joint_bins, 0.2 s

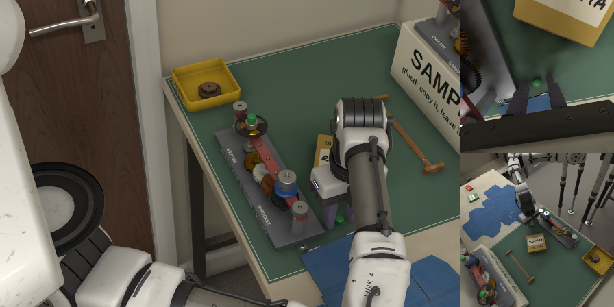R joints 48 89 -88 114 90 -92 -23, 689 64 18, 0 -1 -100, 100 -3 0, 31. Torso joints 571. Base. Camera 246 -487 908, 27 62 -74, 92 -39 1

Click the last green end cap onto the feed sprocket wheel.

128 127 127 128 127 129 128 72 128 128 128 128
